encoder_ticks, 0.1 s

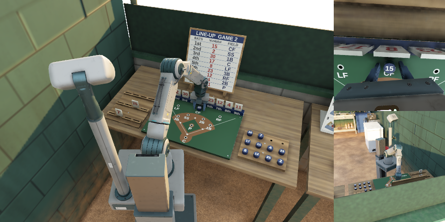R joints 13 49 -18 94 21 40 -27, 560 -237 832, 0 0 -100, -24 -97 0, 52. Torso joints 526. Base. Camera -600 -130 1990, 70 7 -71, 4 -100 -5
2193,2604,1843,3117,2287,2508,1735,52,526,0,0,2048

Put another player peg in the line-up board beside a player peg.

2193,2601,1842,3118,2287,2511,1735,52,526,0,0,2048
